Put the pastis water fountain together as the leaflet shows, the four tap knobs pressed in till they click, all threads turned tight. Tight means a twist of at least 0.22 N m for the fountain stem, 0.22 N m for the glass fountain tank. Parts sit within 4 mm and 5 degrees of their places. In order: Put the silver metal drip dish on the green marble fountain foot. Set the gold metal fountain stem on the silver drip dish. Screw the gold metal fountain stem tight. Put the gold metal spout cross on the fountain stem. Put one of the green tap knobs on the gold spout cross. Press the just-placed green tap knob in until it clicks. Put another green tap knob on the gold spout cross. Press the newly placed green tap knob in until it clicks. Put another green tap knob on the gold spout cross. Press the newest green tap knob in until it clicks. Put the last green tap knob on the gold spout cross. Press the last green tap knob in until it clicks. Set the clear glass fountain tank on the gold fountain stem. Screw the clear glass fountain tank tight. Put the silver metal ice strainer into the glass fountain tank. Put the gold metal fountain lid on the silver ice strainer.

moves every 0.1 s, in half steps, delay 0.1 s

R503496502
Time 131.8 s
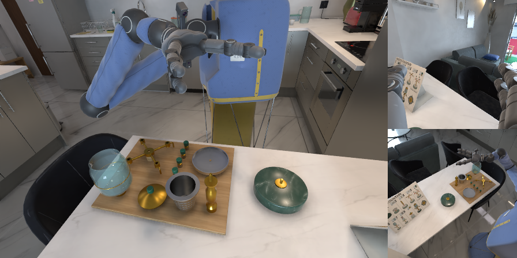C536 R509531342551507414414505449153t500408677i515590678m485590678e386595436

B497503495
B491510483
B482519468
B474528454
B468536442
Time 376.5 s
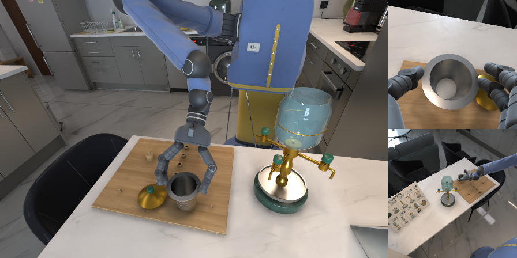C536 R483615340476567430403489523099t500440676i515564678m485557678e438503471

hold
R509466502500496500500
R516434502500494500500
R530408503500492500500
R543398503500490500500e508450522
R547394501500490500500e514446521
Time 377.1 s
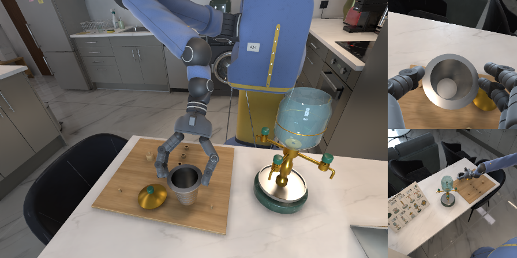C536 R486603340479567429402489519098t500441676i515565678m485558678e438497475

R547396501500490500500e516448518
R549400502502492501500
R553398503502492501500
R556398503500492500500
R556400503500492500500e526454512
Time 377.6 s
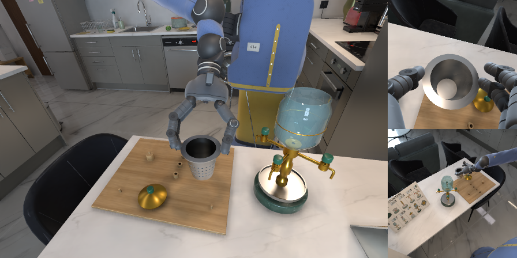C536 R499576341485567427401489510098t500441676i515565678m485558678e444481479

R556402503500492500500e530452511
R562402502500492500500
R562404502500494500500
R564406502500494500500
R569408503500492500500
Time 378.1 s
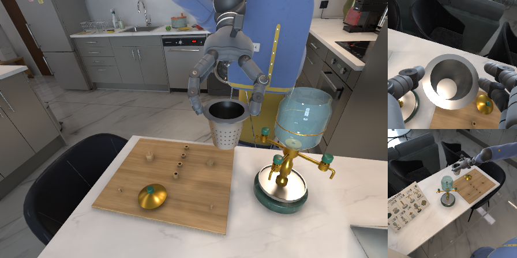C536 R514550341490567426401489504098t500441676i515565678m485558678e452468482

R570410504500490500500e539460505
R576416503500490500500
R583420504500490500500
R592436503500490500500
R596454504500488500500
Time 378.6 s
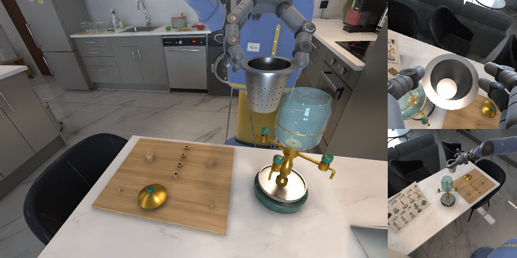C536 R534527342496567426401489495098t500441676i515565678m485558678e463457483

R586486504500488500500
R566508503500490500500
R539512502500494500500e511504486
Re501502496
hold
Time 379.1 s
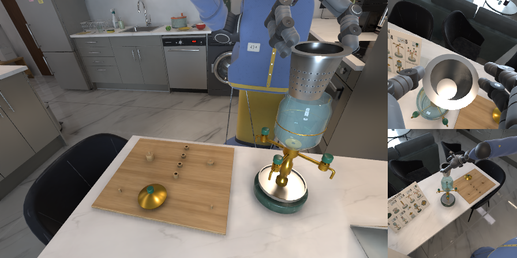C536 R553524342503567426402489487098t500441676i515565678m485558678e472454479

hold
hold
hold
hold
R522502520
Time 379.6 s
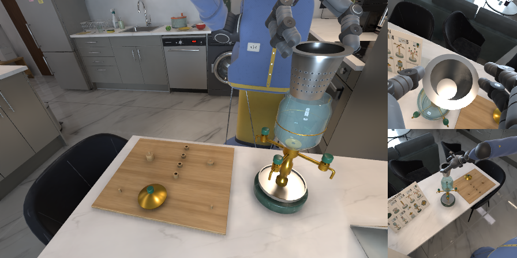C536 R553524342503567426402489486098t500441676i515565678m485558678e472454479

R540510539500498503500
R539530538
R526552522
R509566507e494524478
R503568502e492526478
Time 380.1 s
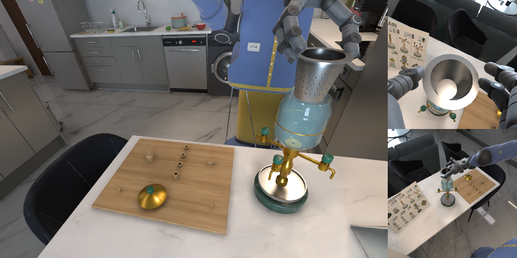C536 R560530348503567426402488485098t500441676i515565678m485558678e474454477

R503560502e489526479
R505552504e489526479
R503538502e491522483
R503528502e491516488
R503522502e493514489
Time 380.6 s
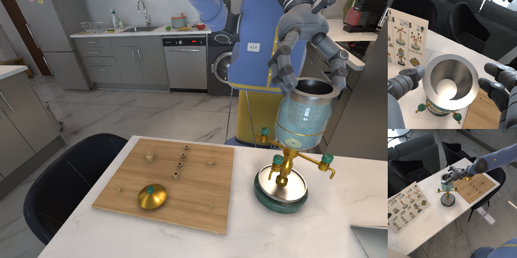C536 R560547348503567426402488485098t500441676i515565678m485558678e472459472

R503518502e495514491
R503510500e495510494
hold
hold
R504498501
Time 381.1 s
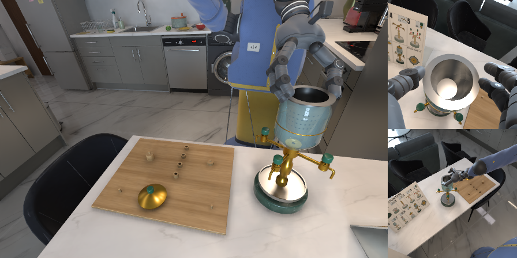C536 R559551349503567426402488485098t500442676i515565678m485558678e472461471

Rt500499500m500497500
Rm500499500
Ri500501500m500501500
Rt500499500i500503500m500501500
Rt500497500i500504500m500502500
Rt500496500i500505500m500503500
Rt500489500i500508500m500512500
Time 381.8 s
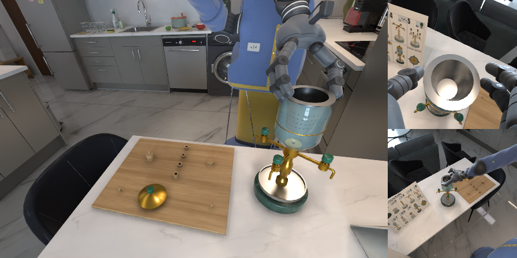C536 R560551349503567426402488485104t500439676i515567678m485562678e472461470

Rt500490500i500505500m500510500
Rt500492500i500501500
Rm500501500
hold
hold
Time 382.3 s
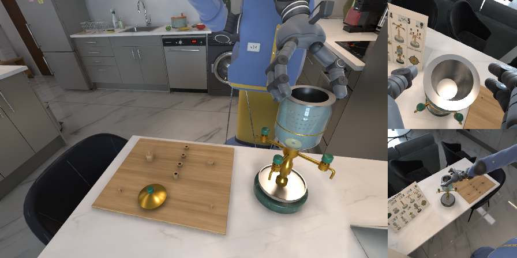C536 R560551349503567426402488485122t500428676i515572678m485572678e472461471

R502494501
R502478501
R504460501
R504454501
R503460502
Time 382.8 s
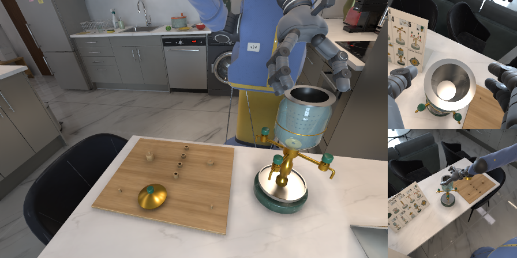C536 R560545348503567426402488485122t500427676i515572678m485571678e472459472

R503474502
hold
hold
hold
hold
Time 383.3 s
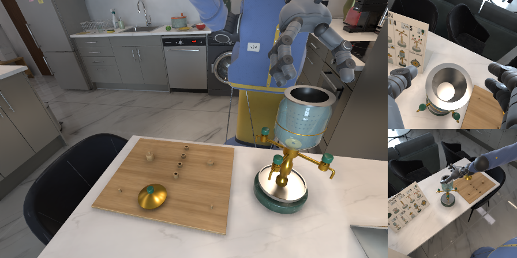C536 R560541349503567426402488485122t500427676i515572678m485571678e473458474

R473482502499504502500t500505500i500495500m500495500
R439468503498508503500t500513500i500488500m500487500e474492533
R412470505498510506500i500488500e462494542
R401486507498512506500i500488500m500487500e456504537
R395504504498512506500t500504500i500488500m500487500e451512530
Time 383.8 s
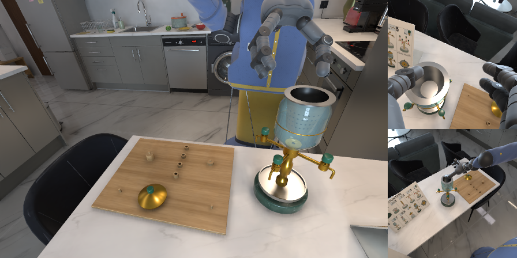C536 R545536349497566425401485491099t500439676i515561678m485560678e468456480

R396520503498512506500t500503500i500488500m500488500e449520526
R401534504498510506500t500506500i500488500m500488500e450526522
R407542506498510506500t500508500i500488500m500488500e452530519
R408550507499510507500t500509500i500488500m500488500e455534513
R412558505501510506500t500512500i500488500m500488500e455538508
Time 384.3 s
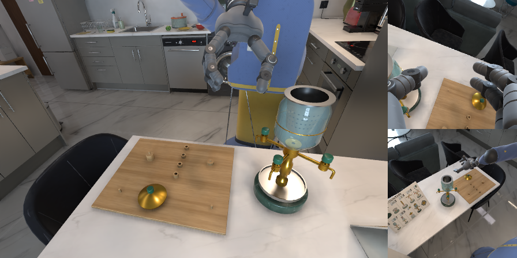C536 R516545350487564425402481501073t500447676i515543678m485542678e455461488

R416564503502508504500t500512500i500495500m500495500e457542507
R419568503502508504500t500512500i500495500m500495500e458544505
R424572504502508504500t500511500i500496500e460546502
R425576505502508504500t500504499i500494499m500494499e463548499
R431578504502508504500t500502500i500498500m500499500e464548497
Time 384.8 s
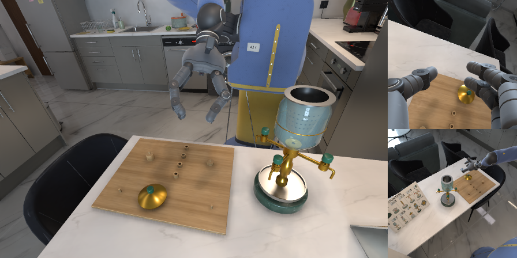C536 R493564351479565427403477508046t500464676i515533678m485532678e444471490

R432580503502506504500t500504499i500497499m500497499e465552496
R435582502502506504500t500512498i500493499m500493499e467554494
R438586505503506502500t500501500i500499500m500500501e467556494
R441590505502506501500t500498501i500502501m500503501e471556492
R445588503500506503500
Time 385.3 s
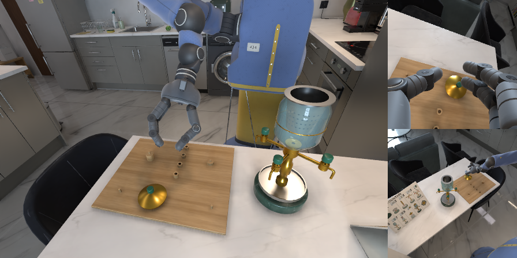C536 R474588352473567430404475513036t500470675i515528677m485528678e435484489

R446592504502506504500
R451590505500506503500
R459580504500504503500i500501500e464582495
R470562502499504502500e466578499
R483534502e480548500
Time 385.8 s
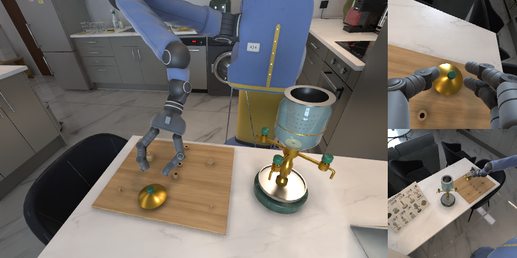C536 R461612353468567433406472517042t500467676i515531678m485531678e428500487

R499508502e493520499
hold
hold
hold
hold
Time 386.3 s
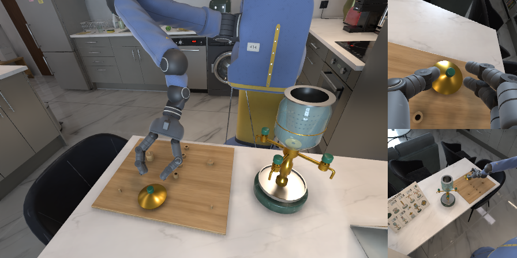C536 R459615353467566432406472518042t500467676i515531678m485531678e426505487

R502496501
R501498498t500503500i500497500m500497500
R495514486t500504499i500497499m500497499
R490534474t500503500i500498500m500498500
R490542474t500504499i500496499m500496499
